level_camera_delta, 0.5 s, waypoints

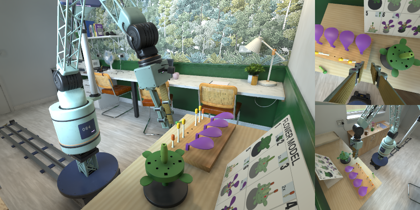R 28 309 596, 23 97 -5, -51 8 -85, 28. Camera 493, -2 37 93, 100 4 0

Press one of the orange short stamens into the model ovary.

R508563537485445481500
